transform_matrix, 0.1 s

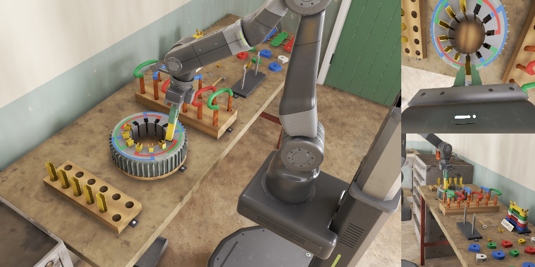R 441 81 169, 10 16 -98, 26 -96 -13, 13. Base. Camera -65 776 891, 37 -64 -67, -84 -54 5
matrix: 0.960 0.262 0.100 0.441 0.244 -0.956 0.160 0.081 0.138 -0.129 -0.982 0.169; gripper: 0.013
base: 0.000 0.000 0.000

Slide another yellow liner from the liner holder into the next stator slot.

matrix: 0.960 0.261 0.097 0.440 0.244 -0.957 0.157 0.080 0.134 -0.127 -0.983 0.167; gripper: 0.010
